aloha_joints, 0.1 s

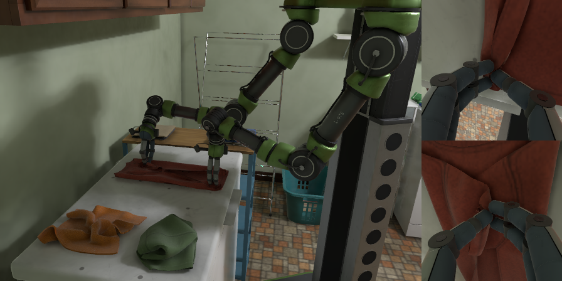R joints 27 29 68 58 -93 96, 642 -360 889, 14 27 -95, -46 -84 -30, 0, tips 0 -7 146, 12 5 147, -12 4 147. L joints -47 17 91 21 -100 114, 414 -134 882, 15 27 -95, -45 -84 -31, 0, tips 0 7 146, 12 -6 147, -12 -6 147. Torso joints 649. Base. Camera 752 999 1496, -26 -90 -36, -96 27 2
[-0.820, 0.305, 1.589, 0.370, -1.754, 1.987, 0.00, 0.000, 0.007, 0.146, 0.012, -0.006, 0.147, -0.012, -0.006, 0.147, 0.478, 0.503, 1.183, 1.006, -1.617, 1.684, 0.00, 0.000, -0.007, 0.146, 0.012, 0.005, 0.147, -0.012, 0.004, 0.147, 0.649, 0.000, 0.000, 0.000]

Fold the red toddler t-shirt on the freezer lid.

[-0.820, 0.307, 1.590, 0.370, -1.757, 1.989, 0.00, 0.000, 0.000, 0.142, 0.012, -0.001, 0.144, -0.012, -0.002, 0.144, 0.477, 0.505, 1.186, 1.007, -1.619, 1.688, 0.00, 0.000, 0.001, 0.142, 0.012, 0.001, 0.144, -0.012, -0.001, 0.144, 0.649, 0.000, 0.000, 0.000]
